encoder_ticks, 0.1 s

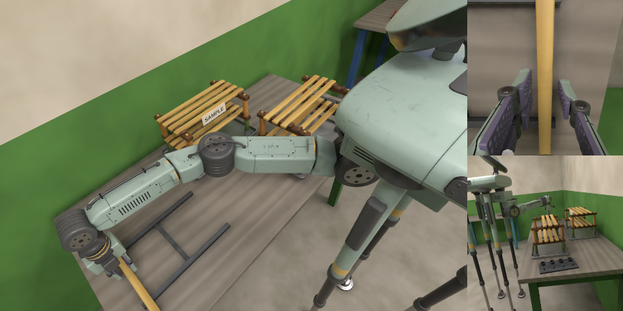R joints -43 96 -94 49 97 -91 -95, 485 632 830, 0 0 -100, -13 99 0, 30. Torso joints 615. Base. Camera 40 485 1552, 58 -37 -73, -61 -78 -10
1553,3137,977,2601,3150,1014,963,30,615,0,0,2048

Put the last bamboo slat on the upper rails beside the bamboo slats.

1556,3131,946,2609,3166,1043,965,30,614,0,0,2048
